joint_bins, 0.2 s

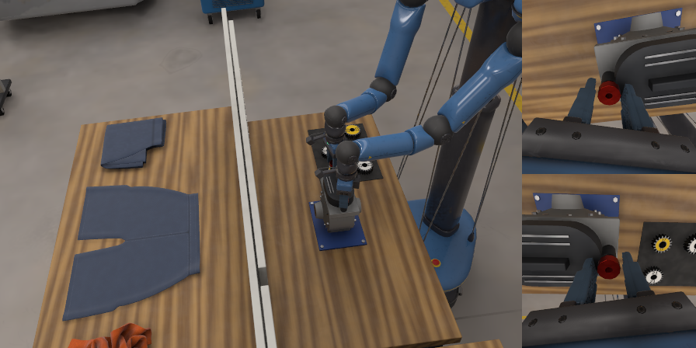R joints -12 17 94 0 -111 -149, 519 -121 239, -1 0 -100, -32 -95 1, 38. L joints -19 35 64 0 -99 149, 610 34 239, 0 0 -100, -77 -64 0, 38. Torso joints 842. Base. Camera 1453 851 1582, -37 -59 -72, -80 59 -7

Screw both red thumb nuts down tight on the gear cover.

128 128 129 128 128 80 0 128 128 128 128 128 176 0 128 128 128 128
